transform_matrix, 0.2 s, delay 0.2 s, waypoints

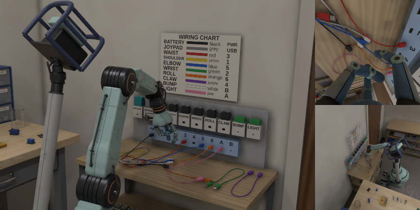R 501 29 113, 25 -17 -95, 79 -53 30, 38, tips 0 28 103, 23 13 147, -23 13 146. Base. Camera -942 -800 652, 83 51 -22, 53 -85 1
matrix: 0.560 0.791 0.247 0.501 0.829 -0.534 -0.168 0.029 -0.001 0.298 -0.954 0.113; gripper: 0.038; thumb: 0.000 0.028 0.103; index: 0.023 0.013 0.147; middle: -0.023 0.013 0.146
base: 0.000 0.000 0.000

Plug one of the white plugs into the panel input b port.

matrix: 0.650 0.684 0.330 0.494 0.760 -0.584 -0.286 0.049 -0.002 0.437 -0.900 0.110; gripper: 0.037; middle: -0.023 0.013 0.147
base: 0.000 0.001 0.000
